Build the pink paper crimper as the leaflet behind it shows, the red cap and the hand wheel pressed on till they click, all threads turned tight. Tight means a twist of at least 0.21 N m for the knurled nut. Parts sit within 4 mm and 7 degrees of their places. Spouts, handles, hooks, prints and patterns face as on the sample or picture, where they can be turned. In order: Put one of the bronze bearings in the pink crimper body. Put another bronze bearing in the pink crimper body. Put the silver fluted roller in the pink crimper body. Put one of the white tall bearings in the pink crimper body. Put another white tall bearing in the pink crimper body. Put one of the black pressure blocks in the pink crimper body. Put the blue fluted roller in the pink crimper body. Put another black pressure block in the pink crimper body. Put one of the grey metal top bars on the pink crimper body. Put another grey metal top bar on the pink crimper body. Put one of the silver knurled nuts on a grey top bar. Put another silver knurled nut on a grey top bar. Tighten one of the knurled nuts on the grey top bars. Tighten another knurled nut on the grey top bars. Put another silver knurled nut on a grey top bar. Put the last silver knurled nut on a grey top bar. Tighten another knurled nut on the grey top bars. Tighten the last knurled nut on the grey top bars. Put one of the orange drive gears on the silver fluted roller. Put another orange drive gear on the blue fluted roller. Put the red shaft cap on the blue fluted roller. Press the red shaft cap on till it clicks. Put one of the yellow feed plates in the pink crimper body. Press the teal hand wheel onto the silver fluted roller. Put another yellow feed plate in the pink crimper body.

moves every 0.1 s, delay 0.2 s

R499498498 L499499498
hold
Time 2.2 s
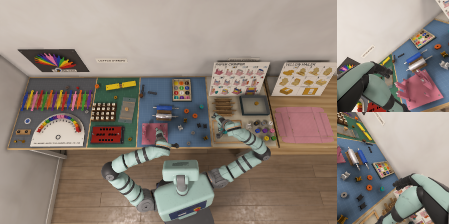C568 R575776341500600500470500595081t513490603i518589604m503590605e637775294 L488776318500600500530500405080t513510603i518411604m503410605e427744268

Ri501500500
Rm501500500
Ri502500500m502500500 L500498499
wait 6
Li501500500
Lm501500500
Li502500500m502500500
hold
hold
hold
hold
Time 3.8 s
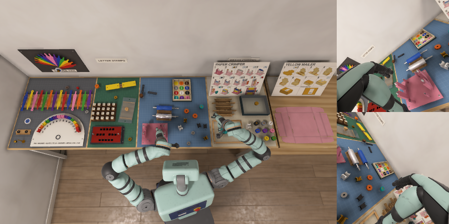C568 R575776341500600500470500595081t513490603i520589604m505590605e637775294 L488775318500600500530500405080t513510603i520411604m505410605e427744268

hold
R500495498 L499496498e500496497
R500488496501500500500e501488495 L500488496501500500500e503485490
R500480495e502478491 L500480495e504475486
R501474495501500500500e502470488 L500475495501500500500e505470485
R500472496e501465487 L500471496e506469486
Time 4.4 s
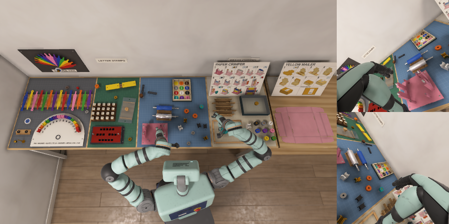C568 R575773340500600500470500595081t513490603i520589604m505590605e637773293 L488772318500600500530501405080t513510603i520411604m505410605e428741265

R499472498e500464486 L499473498e506472489
R499477500e500467487 L498478501e504476493
R499481500e501470488 L498481501e503478495
R499480500e500469488 L499480500e504477494
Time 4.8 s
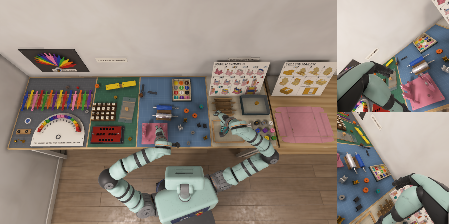C568 R575762339500600501470499595081t513490603i520589604m505590605e638758288 L489761316500600501530501405080t513510603i520411604m505410605e430727258

R499479499e499468488 L500479499e504478494
R499480499e499469488 L499481499e504479496
R499481500500500500500e498467487 L498482500e503480496
R499483501e497466486 L498483500500500500500e503480497
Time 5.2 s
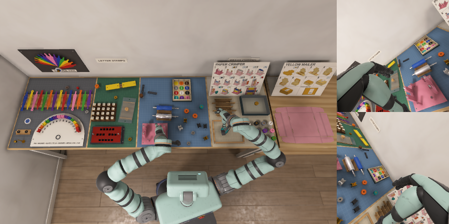C568 R575752340500600501470499595081t513490603i520589604m505590605e638744282 L489751317500600501530501405080t513510603i520411604m505410605e432716255

R499489501500500500500e498469487 L498489501e502482499
Re498480491 L499496501e501490500
R499499499500500500500
R499499500
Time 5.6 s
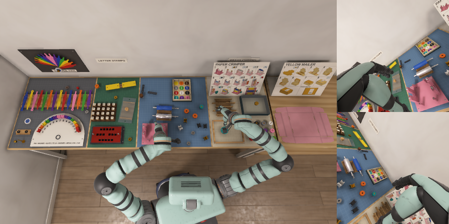C568 R575747340500600500470500595081t513490603i520589604m505590605e637730276 L488746318500600501531501405080t513510603i520411604m505410605e433707253

L499497500500500500500
hold
hold
R501498497
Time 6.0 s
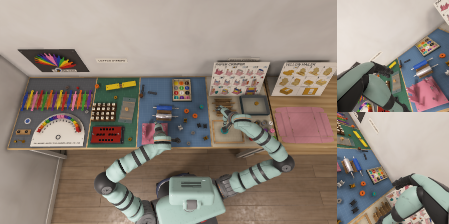C568 R575748341500600500470500595081t513490603i520589604m505590605e637728275 L488747319500600500530500405080t513510603i520411604m505410605e433707253

R504501501500499501500
R509507506e505507500
R513513510500498502500e508511500
R514519513500495503500e511518503
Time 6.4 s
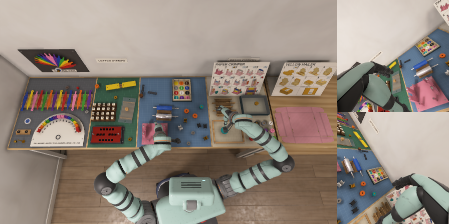C568 R576749342499600500469500595081t513490603i520589604m505590605e638730276 L488746318500600500530500405080t513510603i520411604m505410605e434707253

R512526515500493503500e511522507
R507533516500491503500e509526512
R498538515499489502500e507528516
R488542514500486502500e502528521
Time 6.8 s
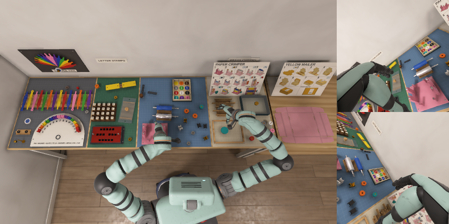C568 R582759349494600499461499592081t513490603i520589604m505590605e642738277 L488746318500600500530500405080t513510603i520411604m505410605e434707253

R478543512500483501500e498527525
R471541508501481499500e493523528
R465538504502481498500e490520528
R464534500502482498500e487515527
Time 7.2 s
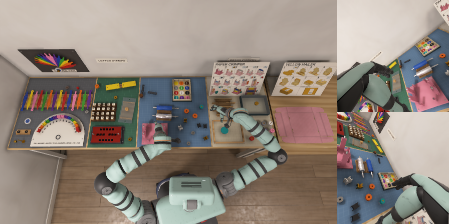C568 R575779355493600496440498580081t513490603i520589604m505590605e644750286 L488746319500600500530500405080t513510603i520411604m505410605e433707253

R467528498502483497500e486510524
R472522496503485497500e487505519
R479516495502489497500e489504515
R487508496501493498500e492502510
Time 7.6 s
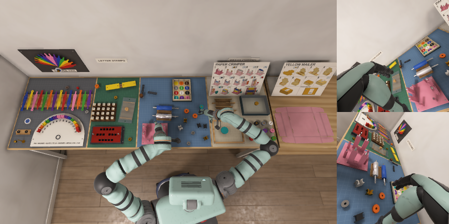C568 R560793356498600498421499561081t513490603i520589604m505590605e638756298 L488746318500600500530500405080t513510603i520411604m505410605e433707253

R494503497e496501505
R498499498501499500500e498500502
hold
hold
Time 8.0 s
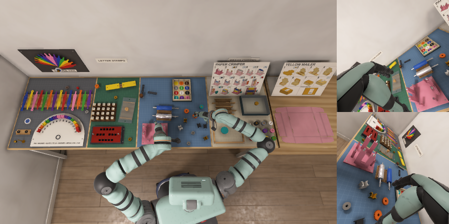C568 R555797355500600500415500553081t513490603i520589604m505590605e635757302 L488746318500600500530500405080t513510603i520411604m505410605e434707253

hold
hold
hold
R499497497
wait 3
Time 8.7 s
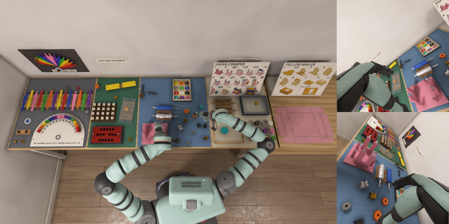C568 R555797355500600500415500553081t513490603i520589604m505590605e635756302 L488746318500600500530500405080t513510603i520411604m505410605e434707253

R495504494500502500500t500504501i500492501m500495500 L500506502500505500500t500496501i500508501m500505500
R491511488500504500500t500510501i500487501m500489500 L500513507500511500500t500490501i500513501m500511500
R484520481500507500500t500512501i500487500m500488500 L500519512500515499500t500488501i500513500m500512500
R478528475500509500500t500513500i500489500m500488500 L500523515500517499500t500487500i500511500m500512500
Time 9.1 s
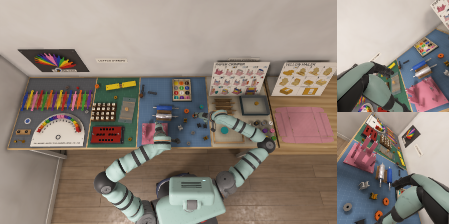C568 R554799353500600500416500555080t513492604i520584605m505587605e635756302 L489748319499600500525500403080t513508604i520416605m505413605e433708254

R476532472500510500500t500511500i500488500m500488500 L500525516500519500500t500489500i500512500m500512500
R477530473500510501500t500511500i500495500m500488500 L501525515500519500500t500489500i500505500m500512500
R483522479500508501500t500505500i500495500m500495500 L502525515500519499500t500495500i500505500m500505500
R489514485500505500500t500504500m500496500 L502525515500519499500t500496500m500504500
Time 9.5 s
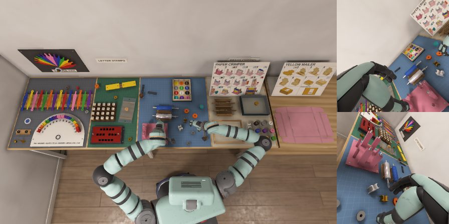C568 R545812343500600500425500566049t513507605i520568605m505571605e633760305 L489759327499600500498500400049t513493605i520432605m505429605e427718261

R494506492t500499500i500499500m500499500 L501524515501519499500t500501500i500501500m500501500
R498501497500501500500t501512498i500494499m500493498 L501524515501519500500t501488498i500506499m500507498
Rt500501500i500499500m500499500 L502525515500519500500t500499500i500501500m500501500
Rt500509499i500495499m500495499 L502525515500519499500t500491499i500505500m500504500
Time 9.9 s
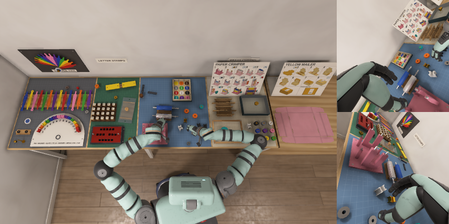C568 R541818338500600500429500571041t513512605i520565605m505566605e630765308 L490771334500600500469500405041t513488605i520435605m505435605e422730268

Rt499497501i500502501m500502501 L501525515501519499500t499503501i500498501m500498501
Ri500502500 L501524515501519500500i500498500
Rt500496500 L501524515500519500500t500504500
Ri500501500 L502525515500519500500
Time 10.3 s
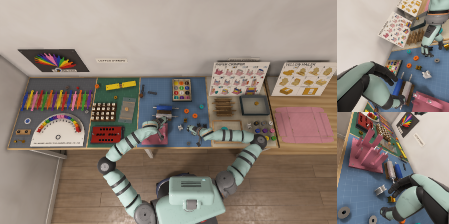C568 R541818338500600500430500571033t513517604i520563605m505563605e630766309 L491783342500600500443500418033t513483604i520437606m505437605e421744274

L502525515501519500500
L501525515501519500500
L501525515501519500500
L502524515501519500500
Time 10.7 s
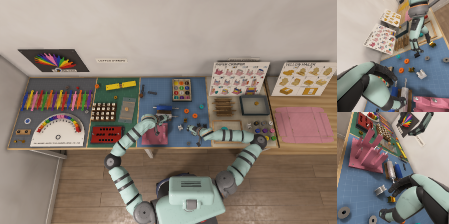C568 R541818338500600500430500571038t513514604i520564605m505564605e630766309 L492794349500600499421500438037t513486604i520436605m505436605e424757281

L502524516501519500500
L501524515501518500500
L501520512501516500500
L501515509501512501500
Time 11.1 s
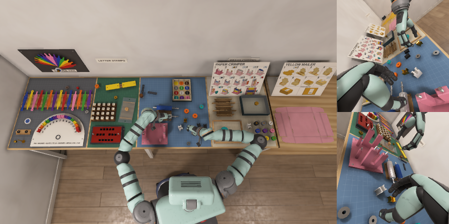C568 R541818338500600500430500571038t513514604i520564605m505564605e630765309 L493806357501600499407500464037t513486604i520436605m505436605e434769287

L500507504501506501500
L499501499500502500500
L499498498
hold
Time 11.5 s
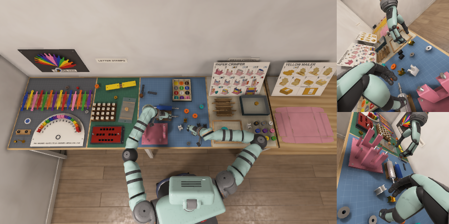C568 R541818338500600500430500571038t513514604i520564605m505564605e630765309 L493812361500600500402500478037t513486604i520436605m505436605e444773290

hold
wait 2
L499497497
L499497496
hold
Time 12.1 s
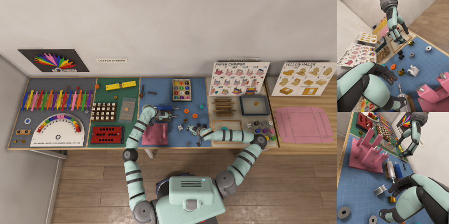C568 R541818338500600500430500571038t513514604i520564605m505564605e630765308 L493812361500600499402500478037t513486604i520436605m505436605e444773290

L499498498
hold
L500498498
B500500498
B502501488
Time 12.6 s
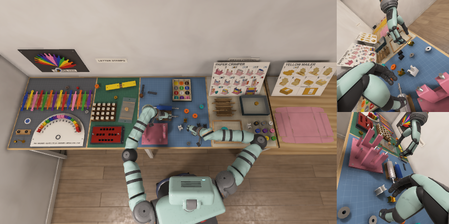C568 R541818338500600500430500571038t513514604i520564605m505564605e630765308 L493812360500600499402500478037t513486604i520436605m505436605e443773290

B505502471
B508503455
B510504444
B510505439
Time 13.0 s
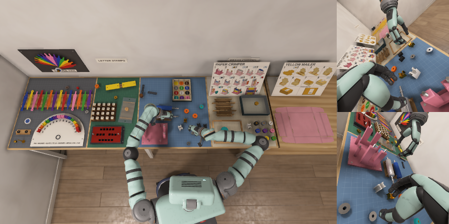C568 R545818338500600500433500574038t513514604i520564605m505564605e633765305 L499811362500600500402500482037t513486604i520436605m505436605e446773295

B510504440
L499497497501500500500 B509504446
B507503458
B504502474
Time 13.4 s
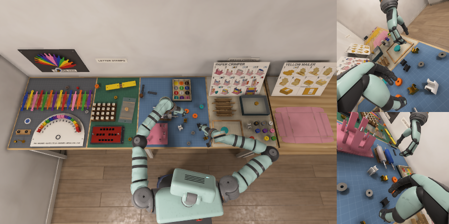C568 R564818337500600500447500585038t513514604i520564605m505564605e644765288 L522812369500600499400500500037t513486604i520436605m505436605e458773312

hold
hold
R498498498 L498507498 B500500500
R498499499500499500500 L498518499
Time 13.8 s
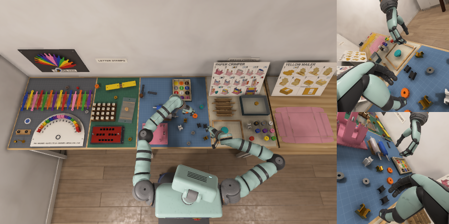C568 R573818335500600500455500589038t513514604i520564605m505564605e648765279 L534812371500600500400500509037t513486604i520436605m505436605e465773319

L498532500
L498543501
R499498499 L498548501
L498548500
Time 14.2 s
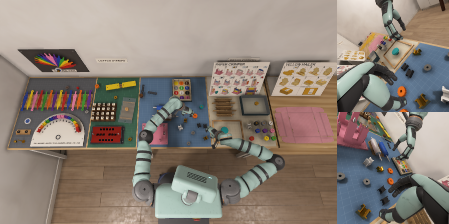C568 R572818335500600500454500589038t513514604i520564605m505564605e648766280 L534820371500600500400500509037t513486604i520436605m505436605e466778319

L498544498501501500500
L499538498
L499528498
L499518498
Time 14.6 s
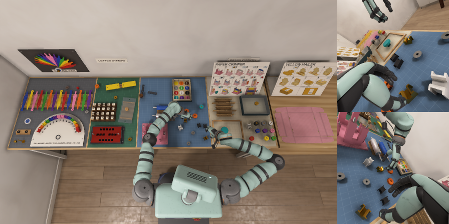C568 R572818335500600500454500589038t513514604i520564605m505564605e648766280 L533842371500600500401500510037t513486604i520436605m505436605e471789316

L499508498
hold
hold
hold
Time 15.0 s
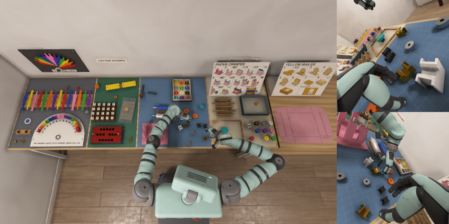C568 R572818335500600500454500589038t513514604i520564605m505564605e648766280 L533851372500600500401500510038t513486604i520435605m505436605e475793314

hold
L499490498
L499481499
L499471499500499500500e490486505
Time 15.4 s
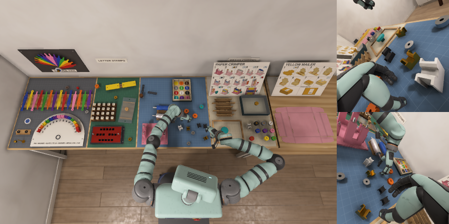C568 R572818335500600500454500589038t513514604i520564605m505564605e648766280 L533851372500600500401500510038t513486604i520435605m505436605e475793314

L500462497e486482507
L500457495500497500500e483481506
L501457490500496500500
L506469475500496500500
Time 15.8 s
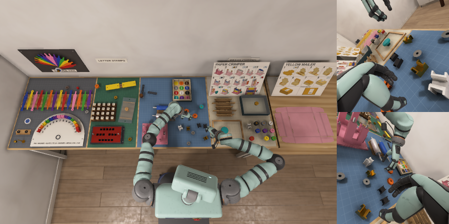C568 R572818335500600500454500589038t513514604i520564605m505564605e648766280 L534838371500600500400500509038t513486604i520435605m505436605e470787317

L511487461499495499500
L510505463499495499500
L507516474499496499500
L504519486499497500500
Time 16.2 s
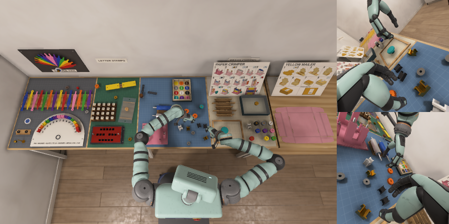C568 R572818335500600500454500589038t513514604i520564605m505564605e648766280 L537828360500600501400500501038t513486604i520435605m505436605e458782318

L501516495
L499509499500499500500
hold
hold
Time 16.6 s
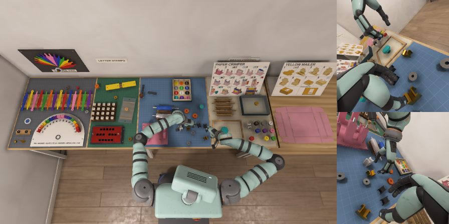C568 R572818335500600500454500589038t513514604i520564605m505564605e648766280 L539836355500600500400500497038t513486604i520435605m505436605e455787317

L499498498
hold
L499500499
L499506499
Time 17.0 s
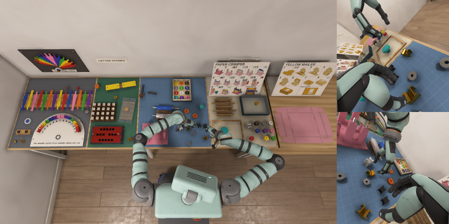C568 R572818335500600500454500589038t513514604i520564605m505564605e648766280 L539836355500600500400500497038t513486604i520435605m505436605e455787316

L499514499500500499500
L499524499
L499530499e507516496
L499525499
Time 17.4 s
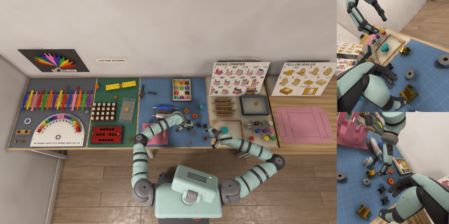C568 R572818335500600500454500589038t513514604i520564605m505564605e648766280 L539841355500600500400500497038t513486604i520435605m505436605e455789316

L499516499
L499507499
hold
hold
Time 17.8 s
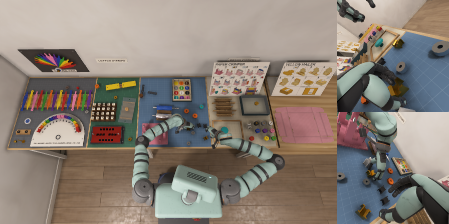C568 R572818335500600500454500589038t513514604i520564605m505564605e648766280 L539852355500600500400500497038t513486604i520435605m505436605e457795314

L499499499t500497500i500503500m500503500
L499499499500501500500t500495500i500505500m500505500
Lt500495500i500505500m500505500
Lt500496500i500505500m500505500
Lt500496500i500505500m500505500
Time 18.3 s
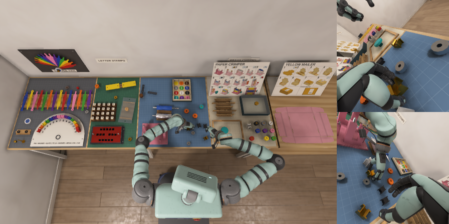C568 R572818335500600500454500589038t513514604i520564605m505564605e648766280 L539852355500600500400500497033t513484604i520438605m505438605e458796314

Li500505500m500505500
Lt500496500i500505500m500505500
Lt500496500i500505500m500506500
Lt500497499i500502499m500502499
